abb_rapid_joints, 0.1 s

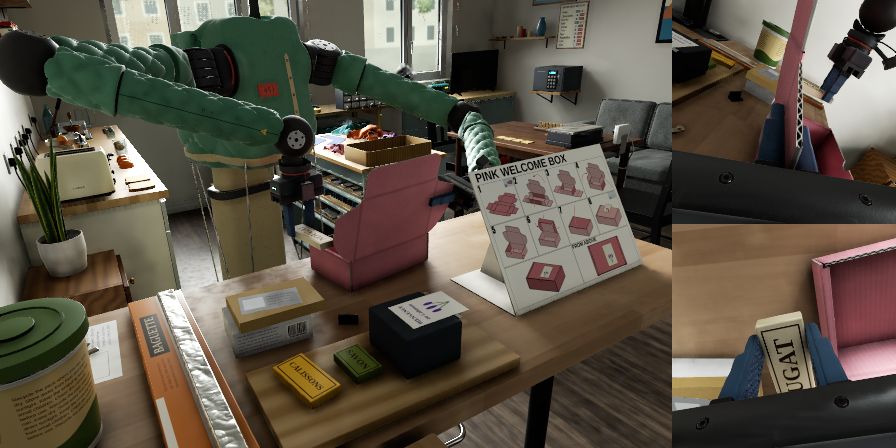R joints 106 61 -123 125 84 -70 69, 614 -310 138, 0 -1 -100, 11 99 0, 39. L joints 63 37 -82 91 -13 43 -89, 779 -43 169, -11 -99 0, -97 11 24, 2. Torso joints 840. Base. Camera 1419 -914 526, -70 62 -36, 68 73 -5
T_ROB_R: MoveAbsJ [106.1,61.4,-123.3,124.9,84.5,-70.1,68.5], vmax, fine, tool0;
T_ROB_R: g_MoveTo 39.0;
T_ROB_L: MoveAbsJ [62.6,37.4,-81.8,91.0,-13.0,43.3,-88.7], vmax, fine, tool0;
T_ROB_L: g_MoveTo 2.3;
Set_torso [840.2];
Set_base [0.0,0.0,0.0];

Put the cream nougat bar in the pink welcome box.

T_ROB_R: MoveAbsJ [104.1,54.3,-122.5,124.4,84.3,-68.1,74.9], vmax, fine, tool0;
T_ROB_R: g_MoveTo 37.4;
T_ROB_L: MoveAbsJ [62.5,37.4,-81.8,91.0,-13.0,43.3,-88.8], vmax, fine, tool0;
T_ROB_L: g_MoveTo 0.0;
Set_torso [841.2];
Set_base [-0.1,-0.1,-0.1];
